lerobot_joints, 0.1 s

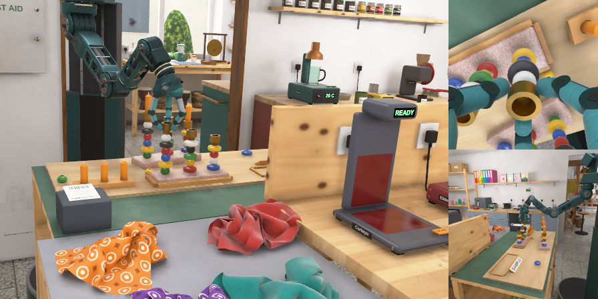R joints -44 52 79 13 -92 164, 479 421 200, 0 0 -100, -42 -91 -1, 33, tips 0 -24 153, 21 12 153, -23 13 153. Torso joints 695. Base. Camera 1950 678 525, -97 -5 -26, -7 100 6
{"j1.pos": -44.1, "j2.pos": 52.0, "j3.pos": 78.6, "j4.pos": 13.4, "j5.pos": -92.1, "j6.pos": 163.9, "grip.pos": 22, "thumb_x.pos": 0.0, "thumb_y.pos": -24.4, "thumb_z.pos": 152.6, "index_x.pos": 20.6, "index_y.pos": 11.9, "index_z.pos": 152.7, "middle_x.pos": -22.6, "middle_y.pos": 13.0, "middle_z.pos": 152.6, "t1.pos": 695.1, "forward.pos": 0.0, "left.pos": 0.0, "turn_left.pos": 0.0}

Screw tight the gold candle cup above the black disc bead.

{"j1.pos": -42.0, "j2.pos": 54.1, "j3.pos": 73.8, "j4.pos": 24.6, "j5.pos": -94.9, "j6.pos": 149.3, "grip.pos": 26, "thumb_x.pos": 0.0, "thumb_y.pos": -27.6, "thumb_z.pos": 152.6, "index_x.pos": 22.2, "index_y.pos": 12.7, "index_z.pos": 152.0, "middle_x.pos": -25.3, "middle_y.pos": 13.9, "middle_z.pos": 151.9, "t1.pos": 695.2, "forward.pos": 0.0, "left.pos": 0.0, "turn_left.pos": 0.0}
